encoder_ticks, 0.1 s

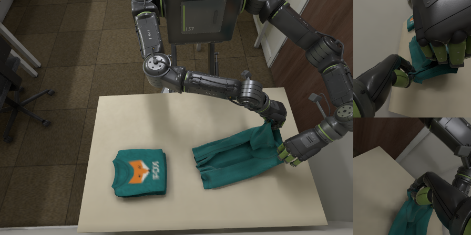R joints 85 -6 -85 65 93 -53 -26, 473 226 87, 13 7 -99, -4 100 6, 0, tips 10 52 118, 20 56 125, 2 60 127, -13 52 122, -27 53 109. L joints 71 43 -55 65 99 -76 -57, 599 259 86, 10 -4 -99, -34 94 -7, 0, tips 13 -47 121, 22 -58 125, 3 -59 125, -13 -54 122, -28 -55 109. Torso joints 279. Base. Camera 780 -94 780, -44 -3 -90, 3 100 -4
3019,1976,1082,2792,3107,1448,1750,0,10,52,118,20,56,125,2,60,127,-13,52,122,-27,53,109,2858,2537,1417,2783,3174,1188,1400,0,13,-47,121,22,-58,125,3,-59,125,-13,-54,122,-28,-55,109,279,0,0,2048

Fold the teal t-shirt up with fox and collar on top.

3029,2008,1093,2834,3099,1453,1769,0,21,78,101,20,34,113,5,44,119,-13,51,122,-27,53,109,2874,2530,1418,2796,3164,1186,1429,0,21,-80,99,20,-36,115,4,-46,119,-13,-54,122,-28,-55,109,279,0,0,2048
